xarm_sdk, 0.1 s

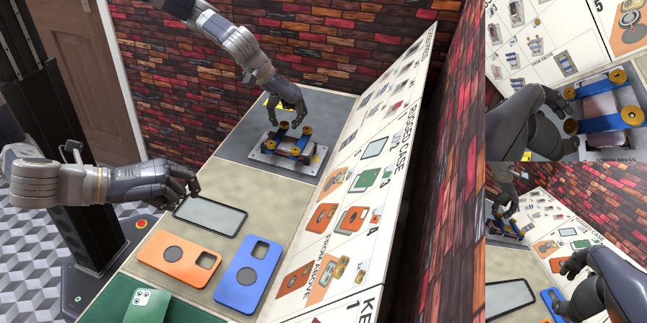R 437 -139 142, 39 35 -85, 63 57 53, 37, tips 15 20 125, 24 73 125, 6 73 125, -10 40 66, -21 39 59. L 498 266 66, 0 0 -100, -94 -34 0, 34, tips 15 -22 124, 24 -71 125, 6 -72 125, -10 -40 66, -21 -39 59. Base. Camera 755 -508 635, -34 67 -66, 91 42 -3
right.set_servo_cartesian([436.8, -139.2, 142.4, 148.2, -0.1, 131.7])
right.set_gripper_position(331)
right.move_thumb(15.2, 20.2, 124.7)
right.move_index(23.7, 72.7, 125.2)
right.move_middle(6.0, 72.6, 125.2)
right.move_ring(-9.7, 40.1, 66.4)
right.move_little(-21.0, 38.7, 59.4)
left.set_servo_cartesian([497.6, 265.8, 66.2, -180.0, -0.1, -70.3])
left.set_gripper_position(304)
left.move_thumb(15.1, -22.1, 124.2)
left.move_index(23.7, -71.1, 125.3)
left.move_middle(6.1, -71.9, 125.2)
left.move_ring(-9.7, -40.2, 66.1)
left.move_little(-21.3, -38.9, 59.4)
base.move(0.0, 0.0, 0.0)

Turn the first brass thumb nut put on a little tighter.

right.set_servo_cartesian([436.6, -139.1, 142.6, 148.2, -0.1, 131.7])
right.set_gripper_position(329)
right.move_thumb(15.3, 20.3, 124.7)
right.move_ring(-9.8, 40.9, 66.0)
right.move_little(-20.7, 38.8, 59.4)
left.set_servo_cartesian([496.7, 265.9, 66.5, -180.0, -0.2, -70.3])
left.set_gripper_position(297)
left.move_thumb(15.1, -23.7, 124.3)
left.move_index(23.7, -69.7, 125.3)
left.move_middle(6.1, -70.4, 125.2)
left.move_ring(-9.7, -40.2, 65.9)
left.move_little(-21.2, -38.9, 59.5)
base.move(-0.2, 0.0, 0.0)
